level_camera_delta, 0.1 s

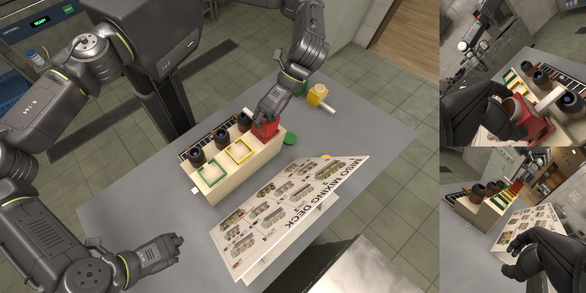R -182 549 22, 0 100 0, 84 0 55, 22, tips 13 22 104, 20 57 105, 6 56 105, -9 34 55, -18 33 50. L 87 512 365, 1 100 -1, 78 0 63, 50, tips 13 -8 105, 20 -71 105, 5 -71 105, -9 -35 47, -18 -34 43. Base. Camera 750, -9 88 47, 99 10 0

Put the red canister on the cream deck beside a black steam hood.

R500500500500500500501t500500500i500501500m500500500r500500500l499500500 L501505502501501501485t503468493i499517498m500516497r500500500l500500500 B500500500
